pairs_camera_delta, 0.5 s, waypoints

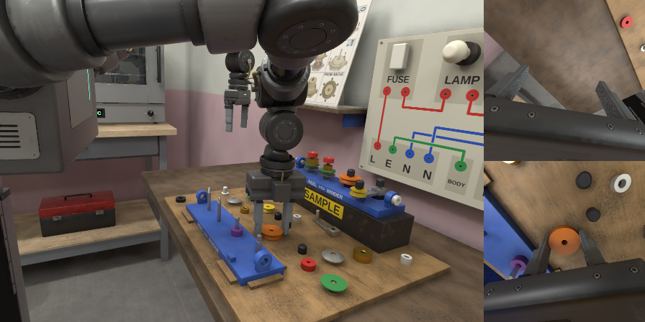R 62 140 610, -5 96 26, 98 0 21, 47. L -17 -118 994, -5 97 25, -39 21 -89, 110. Camera 316, 5 -97 -26

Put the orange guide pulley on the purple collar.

R: position x=+0 y=-7 z=-2 rotation rx=+0.0 ry=+0.1 rz=+0.0 grip=-11 | L: position x=+0 y=+0 z=+0
